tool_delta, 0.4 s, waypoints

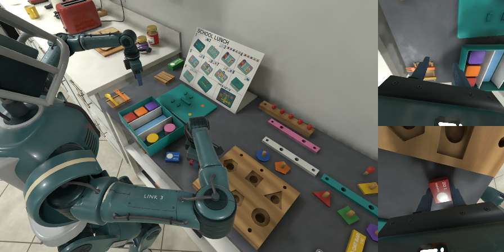R 12 708 451, 0 100 0, -36 0 -93, 41. L -275 604 868, -1 100 0, 43 0 -90, 56. Base. Camera 730, -3 74 67, 100 3 0

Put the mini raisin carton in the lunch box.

R488492441500500499496 L500500500
